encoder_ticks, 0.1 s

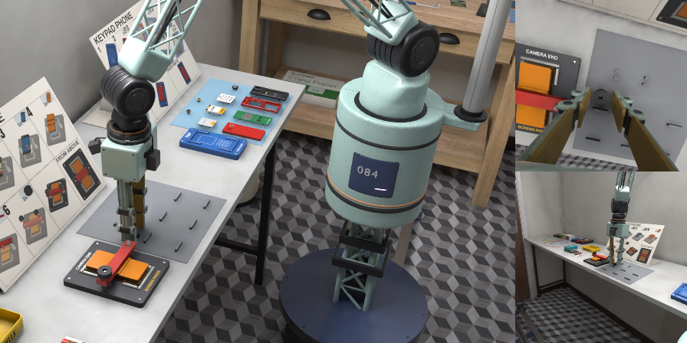R joints 36 45 103 0 32 -132, 660 -451 33, 0 1 -100, -99 -10 0, 42. Torso joints 150. Camera 1781 153 1051, -79 -23 -56, -32 94 7
2454,2557,3223,2052,2415,547,42,150

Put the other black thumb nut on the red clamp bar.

2454,2556,3223,2052,2416,547,23,150
